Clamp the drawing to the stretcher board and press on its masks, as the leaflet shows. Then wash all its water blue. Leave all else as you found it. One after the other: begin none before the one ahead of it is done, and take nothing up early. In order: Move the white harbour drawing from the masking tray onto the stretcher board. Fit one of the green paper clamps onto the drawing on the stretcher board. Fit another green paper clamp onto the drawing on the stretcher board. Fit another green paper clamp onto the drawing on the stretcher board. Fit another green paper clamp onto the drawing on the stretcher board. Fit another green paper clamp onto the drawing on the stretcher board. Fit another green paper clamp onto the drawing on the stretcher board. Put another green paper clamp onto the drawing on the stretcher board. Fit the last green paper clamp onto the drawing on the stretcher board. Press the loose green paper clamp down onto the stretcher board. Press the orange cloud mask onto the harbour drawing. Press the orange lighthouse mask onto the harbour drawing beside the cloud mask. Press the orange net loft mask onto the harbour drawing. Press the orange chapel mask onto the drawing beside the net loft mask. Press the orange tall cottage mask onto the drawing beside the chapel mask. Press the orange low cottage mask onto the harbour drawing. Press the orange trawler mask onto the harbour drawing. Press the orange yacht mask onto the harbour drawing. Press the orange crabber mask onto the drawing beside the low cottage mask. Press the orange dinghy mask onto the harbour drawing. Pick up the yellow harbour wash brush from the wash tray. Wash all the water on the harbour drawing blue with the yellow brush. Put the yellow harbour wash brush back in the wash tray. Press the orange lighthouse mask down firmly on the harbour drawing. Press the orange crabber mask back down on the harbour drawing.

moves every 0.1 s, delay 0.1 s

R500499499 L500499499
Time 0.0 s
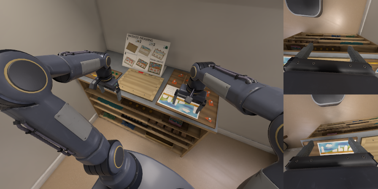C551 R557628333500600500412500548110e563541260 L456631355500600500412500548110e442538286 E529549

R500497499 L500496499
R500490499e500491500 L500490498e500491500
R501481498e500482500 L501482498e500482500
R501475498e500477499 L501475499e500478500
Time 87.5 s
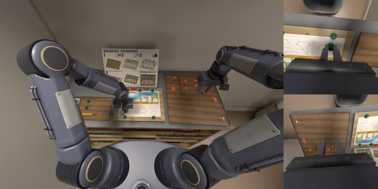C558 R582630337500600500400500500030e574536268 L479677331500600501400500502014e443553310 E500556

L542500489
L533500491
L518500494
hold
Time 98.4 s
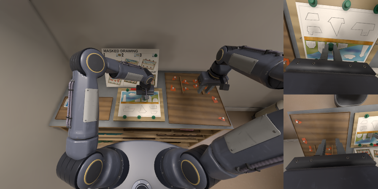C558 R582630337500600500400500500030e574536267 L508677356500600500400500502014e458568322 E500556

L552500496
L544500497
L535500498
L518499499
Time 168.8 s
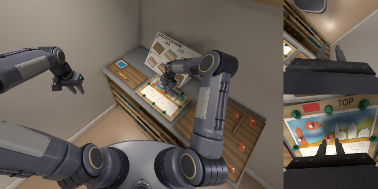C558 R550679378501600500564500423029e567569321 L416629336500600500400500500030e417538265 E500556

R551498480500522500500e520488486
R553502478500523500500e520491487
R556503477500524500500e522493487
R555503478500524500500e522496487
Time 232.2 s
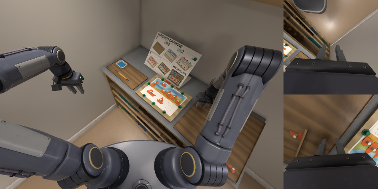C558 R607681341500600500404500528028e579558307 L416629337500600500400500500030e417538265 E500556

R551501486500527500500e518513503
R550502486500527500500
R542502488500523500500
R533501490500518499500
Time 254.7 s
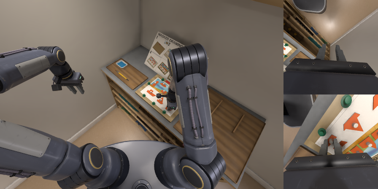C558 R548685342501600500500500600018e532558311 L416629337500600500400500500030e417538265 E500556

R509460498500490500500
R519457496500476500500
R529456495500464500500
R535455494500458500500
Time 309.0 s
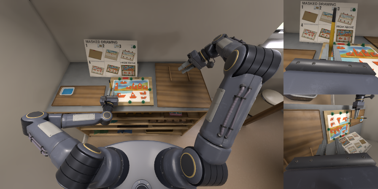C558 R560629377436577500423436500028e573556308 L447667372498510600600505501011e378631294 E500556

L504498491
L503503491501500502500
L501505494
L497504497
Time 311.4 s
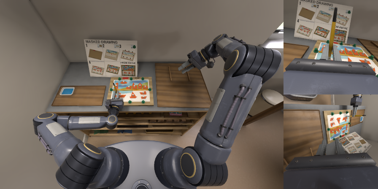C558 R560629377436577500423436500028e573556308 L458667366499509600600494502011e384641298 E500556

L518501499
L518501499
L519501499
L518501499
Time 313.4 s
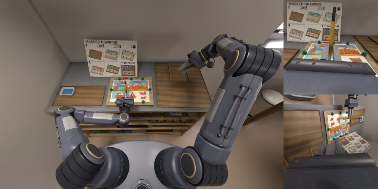C558 R560629377436576500424436500028e573556308 L471668369499509600600505501011e396646310 E500556

L486500499499499490500
L491495500499499492500
L496488501
L495480501
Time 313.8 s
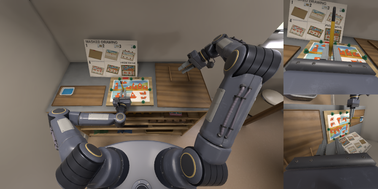C558 R560629377436577500423436500028e573556308 L468666370499510600600495501011e392645306 E500556

L488476499500498500500
L470484501500493500500
L454494505500490501500
L444498508501488501500
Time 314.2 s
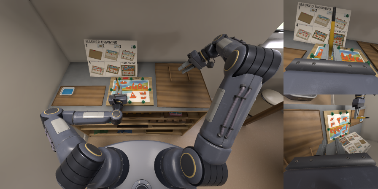C558 R560629377436576500424436500028e573556308 L456659371491510599599496510011e385639301 E500556

L443499508500488501500
L444500508500488501500
L443499508500488501500
L444499507500488501500
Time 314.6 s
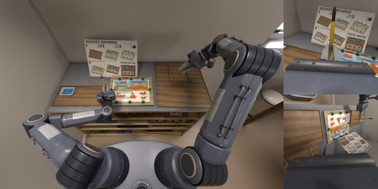C558 R560629377436577500423436500028e573556308 L435659374475510596597497525011e379636293 E500556

L445499507500488501500e488485483
L445499508500488501500e490487485
L444499508500488501500
L445500507500488501500
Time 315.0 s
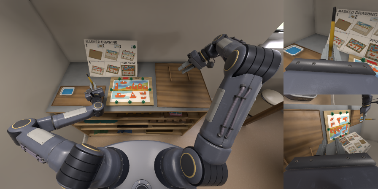C558 R560629377436577500423436500028e573556308 L408659379457509590590499543011e372629283 E500556

L446499507499488501500
L451499507499489501500
L457499505500491500500
L475499502500495500500
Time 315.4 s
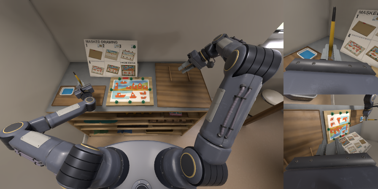C558 R560629377436577500423436500028e573556308 L388659382444510582583500556011e371627280 E500556

L493499500
hold
hold
hold
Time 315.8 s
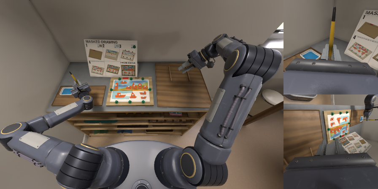C558 R560629377436577500423436500028e573556308 L384659382442510581581500558011e371626279 E500556

hold
L488500499
L474501500
L463501500
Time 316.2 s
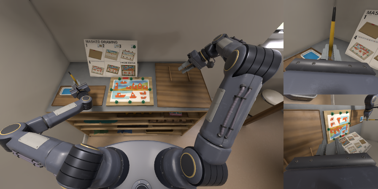C558 R560629377436577500423436500028e573556308 L379660382442510581581500558011e370625276 E500556

L460501501
L458502500
L458503500
L460504500
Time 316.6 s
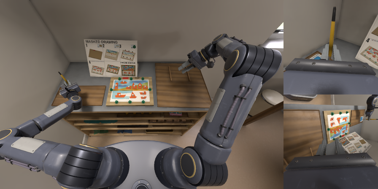C558 R560629377436577500423436500028e573556308 L363661383442510581581500558011e368623271 E500556

L465507500
L477514500
L490521499
L499518498
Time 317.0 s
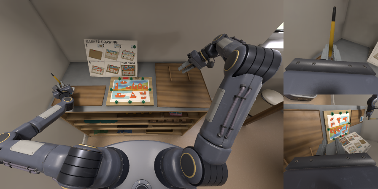C558 R560629377436577500423436500028e574556308 L350666384442510581581500558011e368624268 E500556

L503511498
L509505502
L513501507
L511501506
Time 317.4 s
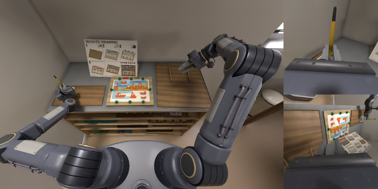C558 R560629377436577500423436500028e573556308 L353670385442509581581500558011e369629270 E500556

L505501502
L496501495
L489501490
L483501487
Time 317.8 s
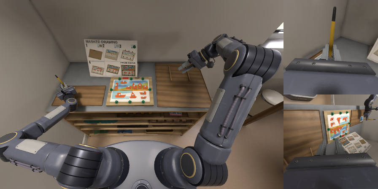C558 R560629377436577500423436500028e573556308 L353670385442509581581500558011e369629270 E500556

L483501487
L489501491
L496500496
L505500502
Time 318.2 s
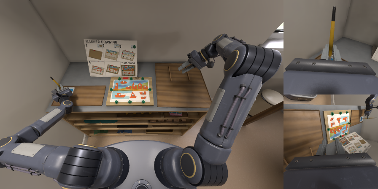C558 R560629377436577500423436500028e573556308 L347670381442509581582499558011e368628265 E500556

L513500507
L518500511
L517500511
L512500507
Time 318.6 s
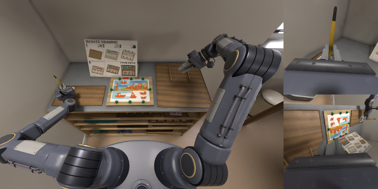C558 R560629377436577500423436500028e573556308 L353670385442509581581501559011e369629270 E500556

L504500501
L495500495
L488500490e498496493
L483500487e497494489
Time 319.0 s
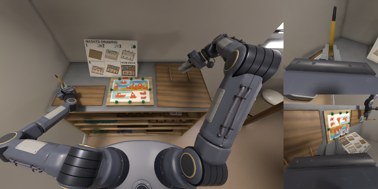C558 R560629377436577500423436500028e573556308 L352670384442509581581500558011e368629269 E500556

L484500487e497495488
L489500491
L497500497
L506500503
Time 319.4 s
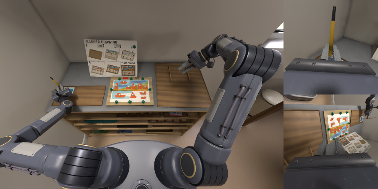C558 R560629377436577500423436500028e573556308 L347670381442510581581500558011e367628266 E500556

L513500508
L518500512
L518500512
L512500507
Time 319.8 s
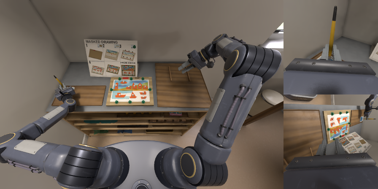C558 R560629377436577500423436500028e573556308 L353670385442509581581501559011e369629270 E500556

hold
L495500495
L488500490
L484500487
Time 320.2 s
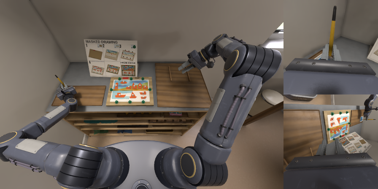C558 R560629377436577500423436500028e573556308 L351670384442510581581500558011e368628269 E500556

L484500487
L489500491
L497500497
L506500504
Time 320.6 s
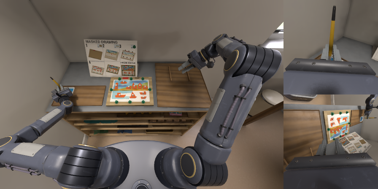C558 R560629377436577500423436500028e573556308 L347671381442509581582500558011e368628265 E500556

L513500508
L518500511
L517500511
L512500508
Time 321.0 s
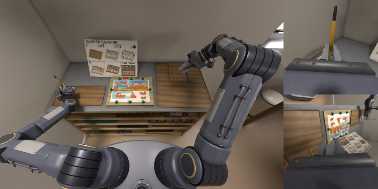C558 R560629377436577500423436500028e573556308 L353671385442509581581501559011e369629270 E500556

L505500502
L496500495
L489500491
L490500492
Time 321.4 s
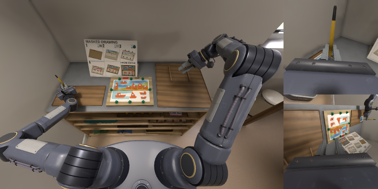C558 R560629377436577500423436500028e573556308 L353671385442509581581500558011e369629270 E500556

hold
L499500498
hold
L499498498
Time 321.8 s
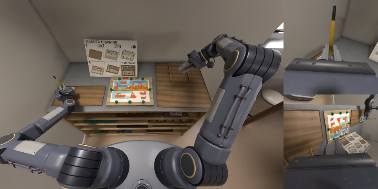C558 R560629377436577500423436500028e573556308 L351671383442509581581500558011e368629268 E500556

L500487499
L502476499
L513471498501502500500
L525477497501504500500
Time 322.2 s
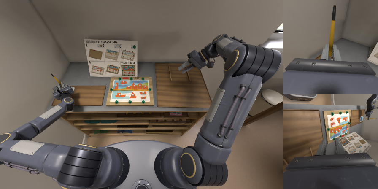C558 R560629377436577500423436500028e574556308 L351665383442510581581500558011e368625268 E500556

L539486496501506500500
L548495495500507499500
L554498495500507499500
L554498495501508499500
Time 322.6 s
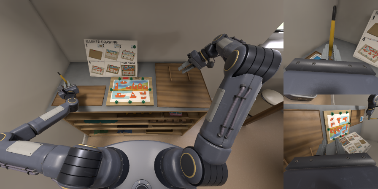C558 R560629377436577500423436500028e573556308 L369660381450510586586499550011e367621266 E500556

L554499495501508500500e502504510
L555500495501508500500
L555500495500508499500
L554499495500508499500
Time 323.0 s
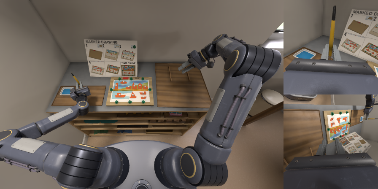C558 R560629377436577500423436500028e573556308 L392660379460510591592498540011e368623270 E500556

L553499495500508499500
L554499495501508499500
L555499495501508499500
L553499495500508499500
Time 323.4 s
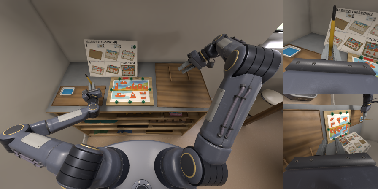C558 R560629377436577500423436500028e573556308 L415660377471510595596496529011e371629278 E500556

L554499494500509499500
L553500494501508499500
L555500495501508499500
L553499495500508499500
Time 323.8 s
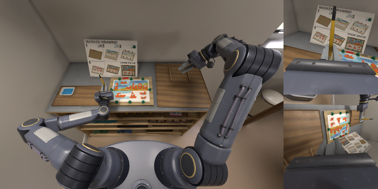C558 R560629377436577500423436500028e573556308 L438660375483510598598495518011e376636288 E500556

L555499495500508499500e524513532
L553500495500508499500
L549502495501508500500
L541505495501507500500
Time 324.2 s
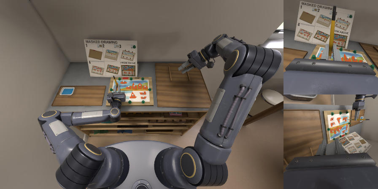C558 R560629377436577500423436500028e573556308 L463661373496510599600493504011e389644303 E500556

L525513497
L509519498
L501515499
hold
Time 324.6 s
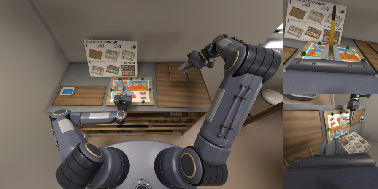C558 R560629377436577500423436500028e573556308 L470666372499509600600494501011e393648306 E500556

hold
hold
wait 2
L499501499
L499503498
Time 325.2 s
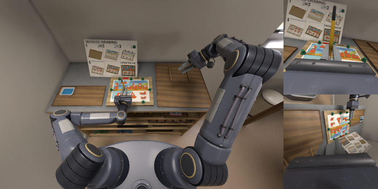C558 R560629377436577500423436500028e573556308 L469667372499509600600493501011e393649305 E500556

L500504497
L503502498
L506501499
L509501499
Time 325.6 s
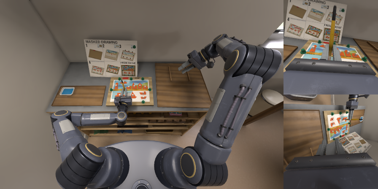C558 R560629377436577500423436500028e573556308 L470668372499509600600494501011e394650305 E500556

L511501499500501499500
L511501499
L512501499499500500500
L512501499499500506500
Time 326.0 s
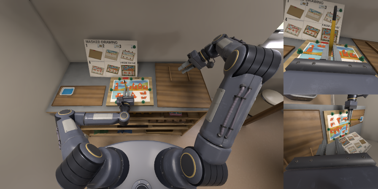C558 R560629377436577500423436500028e573556308 L475668372499508600600494501011e398652308 E500556

L511500499499500511500
L508497500499501508500
L504494502
L502494507500500501500
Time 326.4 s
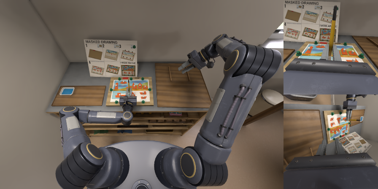C558 R560629377436577500423436500028e573556308 L478667373499509600600505501011e401650312 E500556

L503497511501500502500
L502503507
L500506501
L497504497
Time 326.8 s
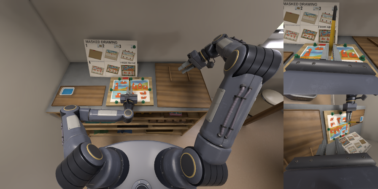C558 R560629377436577500423436500028e573556307 L479668376499509600600507501011e402650313 E500556

L493501498
L489501499
L486501499
L484501499
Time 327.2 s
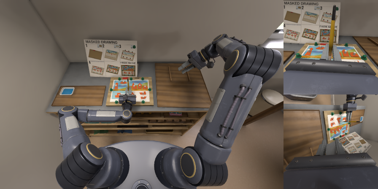C558 R560629377436576500424436500028e573556308 L476668375499508600600506500011e400650312 E500556

L483501499
L484501499
L484501499
L484501499
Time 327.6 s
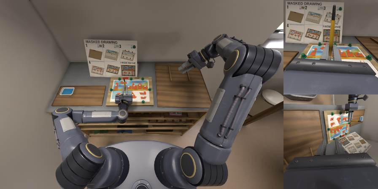C558 R560629377436576500424436500028e573556308 L470668375499508600600506500011e395647308 E500556

L484501499
L484501499e489489494
L485501499e490491493
L485501499499499495500e489497489
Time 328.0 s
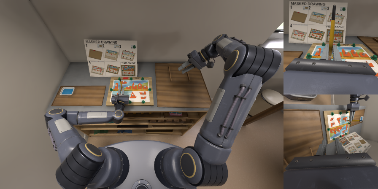C558 R560629377436577500423436500028e573556308 L463668375499508600600506500011e389643304 E500556

L486500499499499489500
L491497500499500491500
L497494502
L500494505501500498500
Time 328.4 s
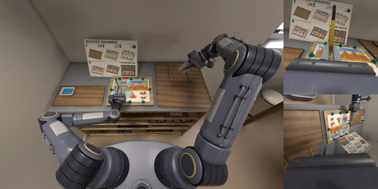C558 R560629377436577500423436500028e573556308 L459668376500509600600495501011e386643300 E500556

L500498506
L500503503500500499500
L501505499
L503504498
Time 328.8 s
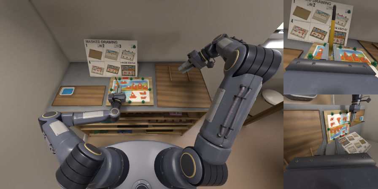C558 R560629377436577500423436500028e573556308 L459668378500509600600493501011e386643300 E500556

L506501499
L511501499
L514501499
L516501499
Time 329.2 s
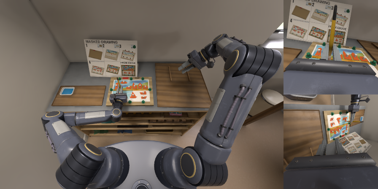C558 R560629377436577500423436500028e573556308 L463668378499508600600494501011e389645303 E500556

L516501499
L516501499500500499500
L516501499
L517501499
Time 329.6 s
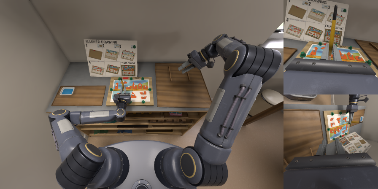C558 R560629377436577500423436500028e573556308 L468668378499508600600494501011e393648305 E500556

L517501499
L516501499
L515501499499501500500
L515501499499501506500
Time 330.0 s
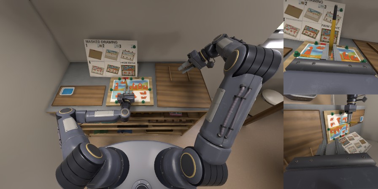C558 R560629377436577500423436500028e573556308 L475668378499508600600494501011e399651310 E500556

L513500499499500511500
L508495501499500508500
L503488501
L496479500
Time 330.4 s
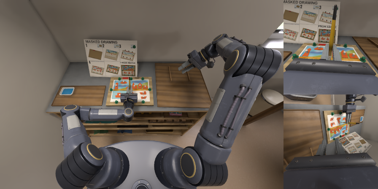C558 R560629377436577500423436500028e573556307 L479666378498509600600505501011e403649314 E500556

L489477498500498500500
L471484499501494500500
L454494501501491499500
L445498502501490499500
